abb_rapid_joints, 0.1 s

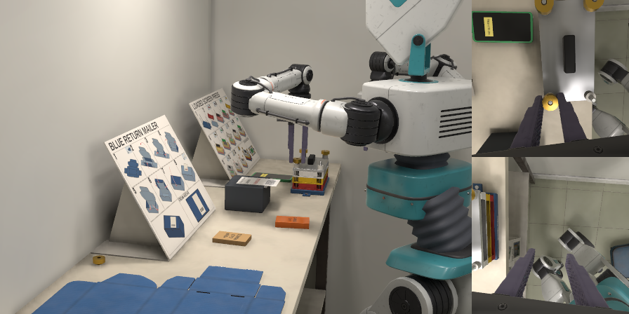R joints 107 36 -81 129 -67 96 -30, 291 -110 148, 0 0 -100, -82 -58 0, 54. L joints 97 26 -85 99 97 -97 29, 438 81 108, 0 0 -100, -70 -71 0, 25. Torso joints 267. Base. Camera -1026 1425 561, 78 -59 -22, -60 -80 1
T_ROB_R: MoveAbsJ [106.6,36.1,-81.0,129.2,-67.5,95.8,-30.1], vmax, fine, tool0;
T_ROB_R: g_MoveTo 54.2;
T_ROB_L: MoveAbsJ [96.7,26.4,-84.9,99.0,97.4,-96.9,28.6], vmax, fine, tool0;
T_ROB_L: g_MoveTo 25.2;
Set_torso [267.2];
Set_base [0.0,0.0,0.0];

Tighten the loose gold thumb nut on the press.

T_ROB_L: MoveAbsJ [96.1,26.3,-84.2,99.5,96.5,-97.3,-1.0], vmax, fine, tool0;
T_ROB_L: g_MoveTo 16.2;
